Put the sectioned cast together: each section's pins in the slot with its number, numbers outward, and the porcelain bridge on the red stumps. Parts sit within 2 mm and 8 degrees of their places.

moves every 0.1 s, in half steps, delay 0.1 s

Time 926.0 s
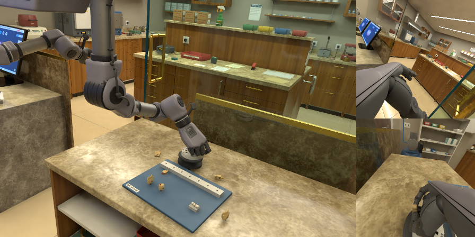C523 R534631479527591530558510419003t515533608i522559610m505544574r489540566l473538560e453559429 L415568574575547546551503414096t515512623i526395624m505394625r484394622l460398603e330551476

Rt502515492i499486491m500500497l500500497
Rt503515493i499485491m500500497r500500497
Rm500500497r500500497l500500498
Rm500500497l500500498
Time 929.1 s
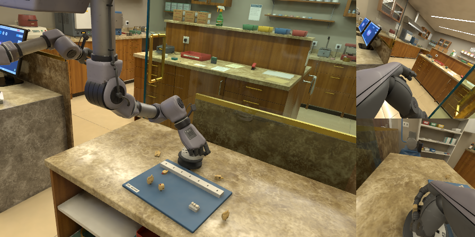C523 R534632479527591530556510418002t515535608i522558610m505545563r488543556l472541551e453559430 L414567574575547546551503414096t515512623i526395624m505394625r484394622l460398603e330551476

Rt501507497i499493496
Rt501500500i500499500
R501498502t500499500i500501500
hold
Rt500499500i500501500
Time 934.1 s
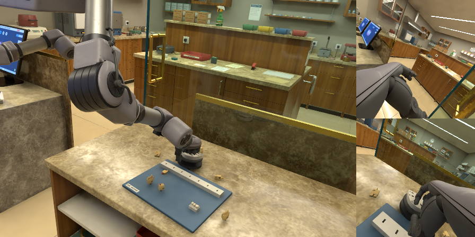C523 R515629465499597525547478585012t515528608i523565610m505544574r489540566l473538559e460542382 L415568574575547546551503414096t515512623i526395624m505394625r484394622l460398603e330551476

R480506487499468478500
R482506486499470478500
R480508487499472478500
R483506488500472477500
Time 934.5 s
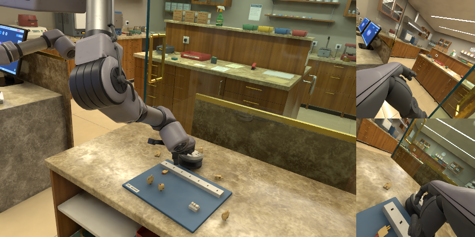C523 R512630462509596525524474593012t515528608i523565610m505544574r489540566l473538559e463539379 L414568574575547546551503414096t515512623i526395624m505394625r484394622l460398603e330551476

R482506486500472477500
R481506485500470477500
R481506485499472478500
R482504486500472477500
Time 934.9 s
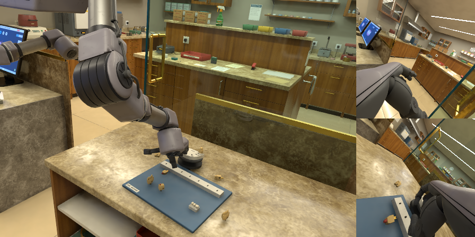C523 R508631460520594528501472596012t515528608i523565610m505544574r489540566l473538559e466536376 L414568574575547546551503414096t515512623i526395624m505394625r484394622l460398603e330551476

R482506486500472477500
R483504485500472477500
R482504483501474474500
R481504482502474476500
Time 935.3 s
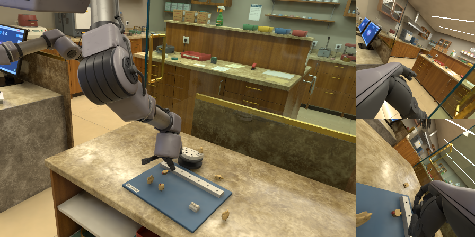C523 R505632457529590532478474594012t515528608i523565610m505544574r489540566l473538559e469534374 L414568574575547546551503414096t515512623i526395624m505394625r484394622l460398603e330551476

R481506482502474476500
R484504482503472475500
R484504479503474475500
R485502481505476476500
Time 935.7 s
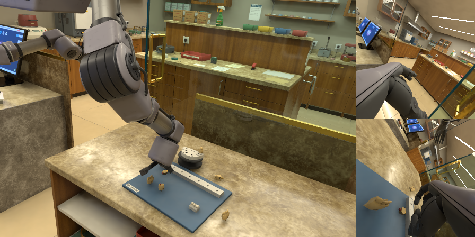C523 R501633453539583540457478587012t515528608i523565610m505544574r489540566l473538559e470532372 L414568574575547546551503414096t515512623i526395624m505394625r484394622l460398603e330551476

R488502484505482481500
R493502490505486486500
R497500492502492493500
R499500498
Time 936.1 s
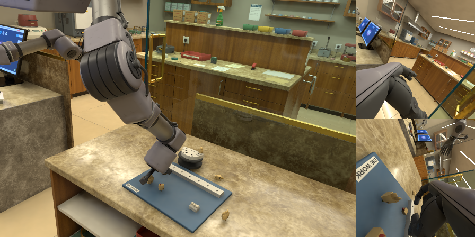C523 R499633451544577547444482581012t515528608i523565610m505544574r489540566l473538559e471531371 L414568574575547546551503414096t515512623i526395624m505394625r484394622l460398603e330551476

hold
R500500500500500500500
hold
hold
hold
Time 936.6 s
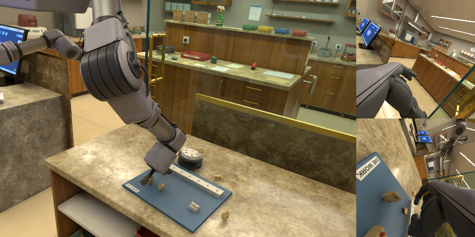C523 R499633451544577547444482581012t515528608i523565610m505544574r489540566l473538559e471530371 L414568574575547546551503414096t515512623i526395624m505394625r484394622l460398603e330551476

R501508504
R502516509
R502524516503502500500
R505530519504502502500
